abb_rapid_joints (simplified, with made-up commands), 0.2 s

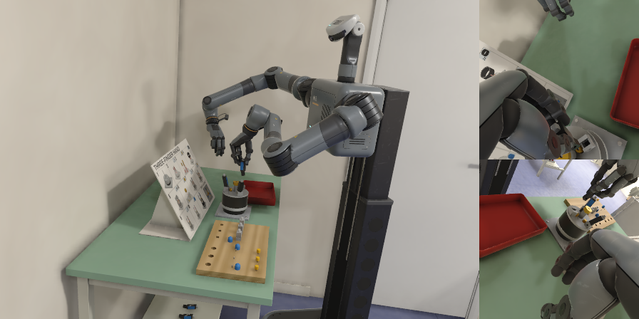R joints 57 93 -82 82 141 -76 -115, 428 -478 170, -1 0 -100, -18 98 0, 36, tips 17 20 123, 26 73 125, 6 73 124, -13 40 66. L joints 56 12 -73 112 38 -87 52, 360 -189 212, -13 16 -98, -63 75 21, 12, tips 17 -32 123, 25 -59 125, 6 -60 124, -14 -43 56. Torso joints 760. Base. Camera 692 1313 679, -20 -94 -29, -98 18 8
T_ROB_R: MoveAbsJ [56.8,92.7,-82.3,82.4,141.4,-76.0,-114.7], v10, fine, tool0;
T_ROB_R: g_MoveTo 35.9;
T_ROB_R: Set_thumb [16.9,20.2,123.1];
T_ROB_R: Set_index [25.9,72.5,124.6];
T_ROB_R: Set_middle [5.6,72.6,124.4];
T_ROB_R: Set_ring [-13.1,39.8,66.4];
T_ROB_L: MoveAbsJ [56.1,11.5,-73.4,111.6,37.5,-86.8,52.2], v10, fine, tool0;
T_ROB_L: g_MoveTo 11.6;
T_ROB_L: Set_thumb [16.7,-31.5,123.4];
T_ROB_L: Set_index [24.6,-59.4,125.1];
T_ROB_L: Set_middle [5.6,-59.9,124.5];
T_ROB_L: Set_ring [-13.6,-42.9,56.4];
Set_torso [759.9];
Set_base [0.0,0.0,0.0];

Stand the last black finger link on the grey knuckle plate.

T_ROB_R: g_MoveTo 35.8;
T_ROB_R: Set_thumb [17.0,20.2,123.1];
T_ROB_R: Set_index [25.8,72.5,124.6];
T_ROB_R: Set_middle [5.6,72.5,124.3];
T_ROB_R: Set_ring [-13.3,39.9,66.0];
T_ROB_L: MoveAbsJ [54.3,11.8,-75.9,109.9,35.0,-83.6,52.1], v150, fine, tool0;
T_ROB_L: g_MoveTo 0.1;
T_ROB_L: Set_thumb [18.7,-49.6,117.3];
T_ROB_L: Set_index [23.6,-47.4,121.1];
T_ROB_L: Set_middle [5.6,-52.0,121.3];
T_ROB_L: Set_ring [-13.5,-42.9,56.3];
Set_base [0.1,0.0,0.0];
